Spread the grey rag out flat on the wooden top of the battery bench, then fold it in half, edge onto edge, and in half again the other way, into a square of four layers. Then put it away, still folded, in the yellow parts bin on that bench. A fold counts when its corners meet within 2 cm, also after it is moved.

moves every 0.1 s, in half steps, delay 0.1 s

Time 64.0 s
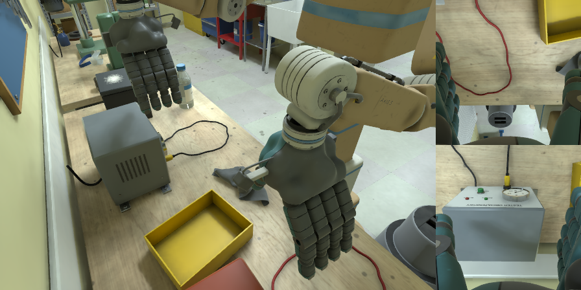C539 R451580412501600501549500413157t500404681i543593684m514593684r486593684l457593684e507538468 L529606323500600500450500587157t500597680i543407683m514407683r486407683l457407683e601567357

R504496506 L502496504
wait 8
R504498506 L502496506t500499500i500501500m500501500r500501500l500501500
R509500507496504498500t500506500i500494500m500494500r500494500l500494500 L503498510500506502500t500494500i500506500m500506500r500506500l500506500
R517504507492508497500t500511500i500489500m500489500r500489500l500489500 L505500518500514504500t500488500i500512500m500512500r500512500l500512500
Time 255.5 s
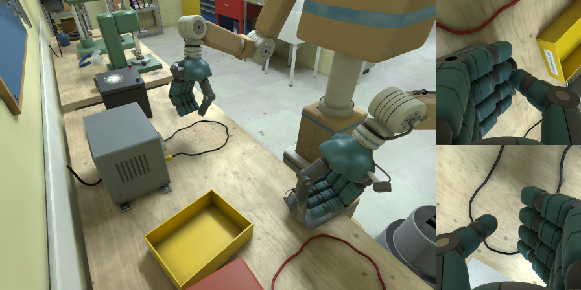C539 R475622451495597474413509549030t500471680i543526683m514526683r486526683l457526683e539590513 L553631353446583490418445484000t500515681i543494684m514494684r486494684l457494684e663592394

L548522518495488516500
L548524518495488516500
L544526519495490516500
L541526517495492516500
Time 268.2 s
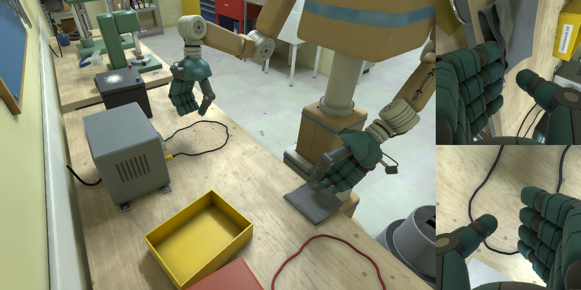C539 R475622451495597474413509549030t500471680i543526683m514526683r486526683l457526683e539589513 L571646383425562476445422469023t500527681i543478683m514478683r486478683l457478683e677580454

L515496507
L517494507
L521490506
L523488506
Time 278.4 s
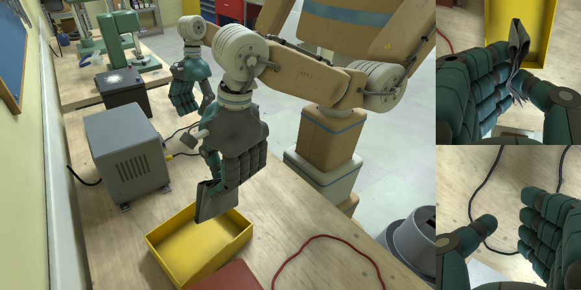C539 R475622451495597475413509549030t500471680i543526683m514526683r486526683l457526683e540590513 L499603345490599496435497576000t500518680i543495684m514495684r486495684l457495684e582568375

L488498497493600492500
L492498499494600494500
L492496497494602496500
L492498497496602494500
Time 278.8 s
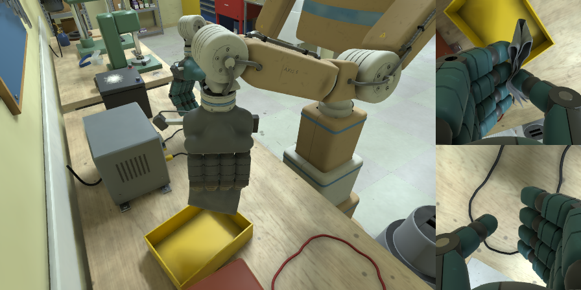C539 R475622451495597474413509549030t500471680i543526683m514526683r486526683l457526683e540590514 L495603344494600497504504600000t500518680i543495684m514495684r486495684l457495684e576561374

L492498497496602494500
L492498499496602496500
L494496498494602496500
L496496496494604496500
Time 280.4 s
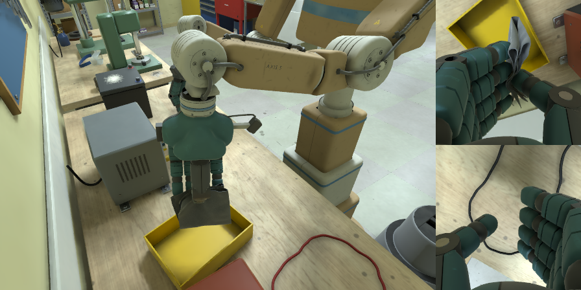C539 R475622451495597474413509549030t500471680i543526683m514526683r486526683l457526683e540590514 L485604339489599490507491401000t500518680i543495684m514495684r486495684l457495684e570554374

L466508477468596504500
L458508473462592505500
L458510473462584507500
L468508476470564506500
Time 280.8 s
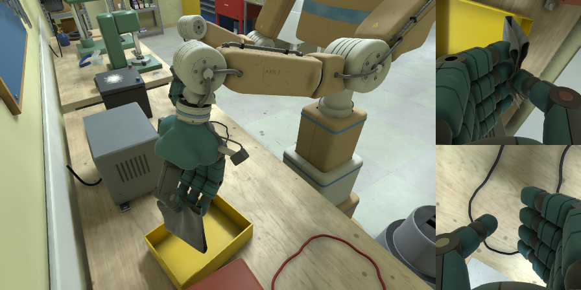C539 R475622451495597474413509549030t500471680i543526683m514526683r486526683l457526683e540590514 L476606334476595479443469424000t500518680i543495684m514495684r486495684l457495684e570556376

L483504483480542506500
L493496492490522503500
L502496498496506502500
L504496500498500502500
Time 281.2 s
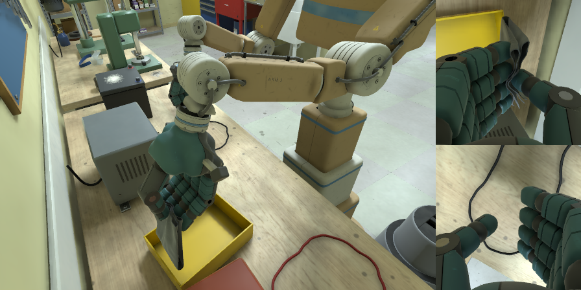C539 R475622451495597474413509549030t500471680i543526683m514526683r486526683l457526683e540590514 L472607330468591475426460447000t500518680i543495684m514495684r486495684l457495684e571558376

L504498502
hold
hold
hold
hold
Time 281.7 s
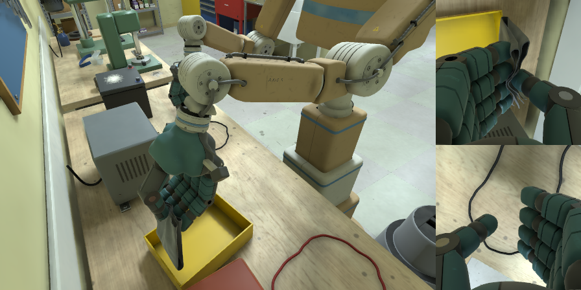C539 R475622451495597474413509549030t500471680i543526683m514526683r486526683l457526683e540590514 L472607330467591475426459447000t500518680i543495684m514495684r486495684l457495684e572558376

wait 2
L504506506500504500500
L503518512502506500500
L503532514502506500500
L503540514500506500500
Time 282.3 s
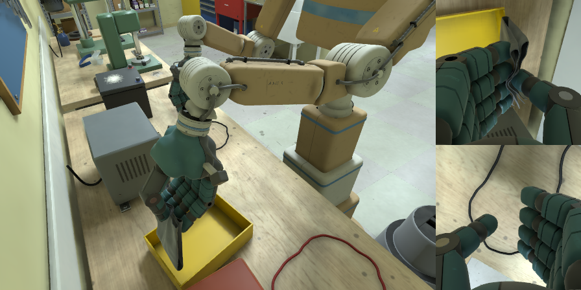C539 R475622451495597474413509549030t500471680i543526683m514526683r486526683l457526683e540590514 L472610332467591477425460448000t500518680i543495684m514495684r486495684l457495684e572559377

L503546510
L502546504
L504544504
L508542505
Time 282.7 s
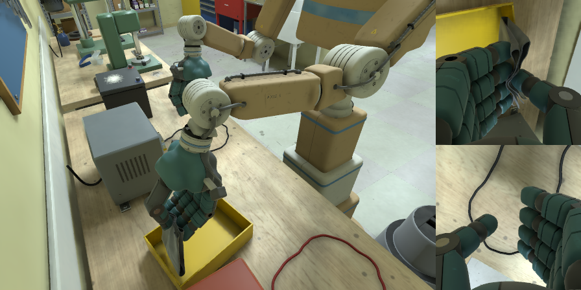C539 R475622451495597474413509549030t500471680i543526683m514526683r486526683l457526683e540590514 L471621333467591477423460450000t500518680i543495684m514495684r486495684l457495684e572560378

L515540509498502502500
L519536513498500504500
L523532516
L523528518
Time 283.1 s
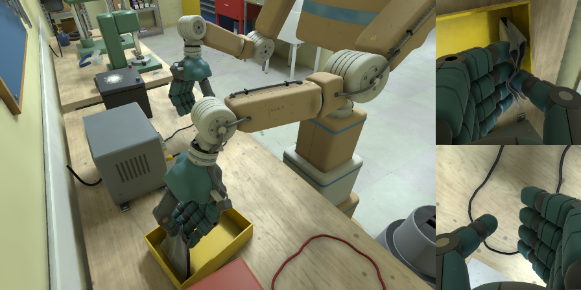C539 R475622451496597474413509549030t500471680i543526683m514526683r486526683l457526683e540590514 L473630335465591477424458450000t500518680i543495684m514495684r486495684l457495684e574564380

L526528520
L526528520500502498500
L523524516
L523522516502500496500
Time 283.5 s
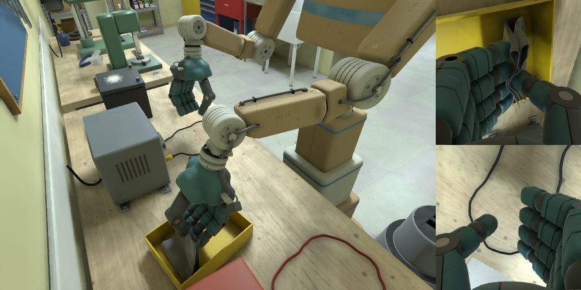C539 R475622451496597474413509549030t500471680i543526683m514526683r486526683l457526683e540590514 L478637339466591477423458451000t500518680i543495684m514495684r486495684l457495684e579570384

L521522516504500496500
L519520515504500496500
L519518513504500496500
L519516511506500494500
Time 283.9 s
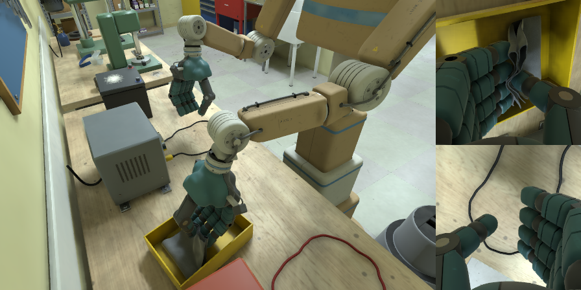C539 R475622451495597474413509549030t500471680i543526683m514526683r486526683l457526683e540590514 L482642342469592478422462450000t500518680i543495684m514495684r486495684l457495684e581573386

L515512509
L510506505502500496500
L508502503
hold
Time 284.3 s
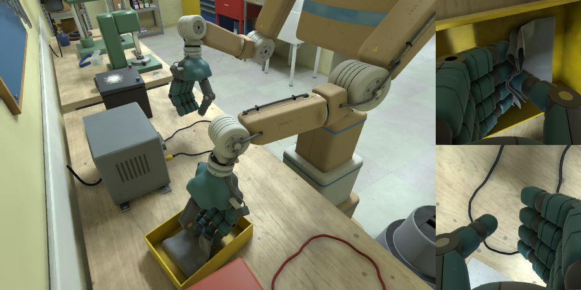C539 R475622451495597474413509549030t500471680i543526683m514526683r486526683l457526683e540590514 L484646343472594481421466449000t500518680i543495684m514495684r486495684l457495684e581573386

hold
hold
hold
L506494502
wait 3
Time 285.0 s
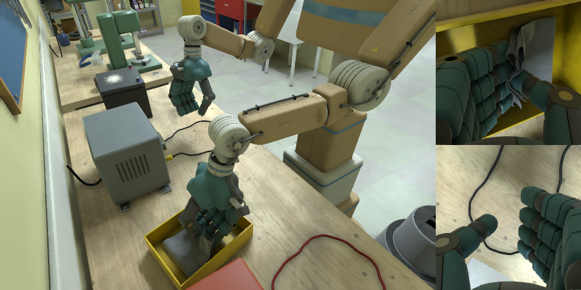C539 R475622451496597474413509549030t500471680i543526683m514526683r486526683l457526683e540590514 L484645343472594481421466449000t500518680i543495684m514495684r486495684l457495684e581573386

L504494502504500498500
L504492502506498494500t500495498i500499499m500499499r500499499l500499499
L508488503507498489500t500503500i500490500m500490500r500490500l500490500
L513488507511500485500t500507500i500490499m500490499r500490499l500490499
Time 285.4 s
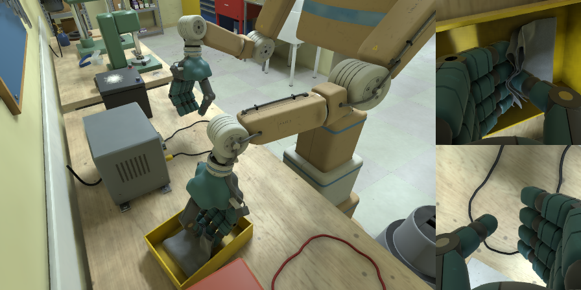C539 R475622451495597474413509549030t500471680i543526683m514526683r486526683l457526683e540590514 L484645343474595482421469448000t500517680i543494684m514494684r486494684l457494684e579571385

L515484511511500485500t500509500i500488499m500487499r500487499l500488499
L517482513509500489500i500490500m500489500r500489500l500490500
L521480512507500491500t500504500m500493500r500493500
L523478512505500492500
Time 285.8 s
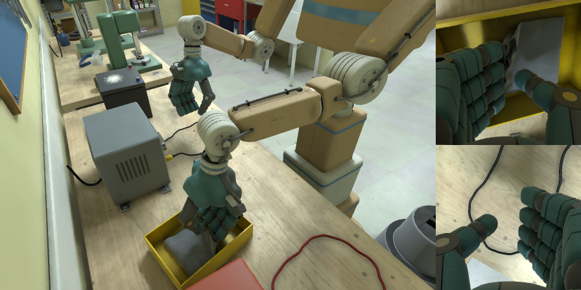C539 R475622451495597474413509549030t500471680i543526683m514526683r486526683l457526683e540590514 L486643345484598489418480446016t500524680i543481683m514481683r486481683l457481683e575566383

L521472514504500494500
L521468514504500494500
L519454513504500496500
L519444513
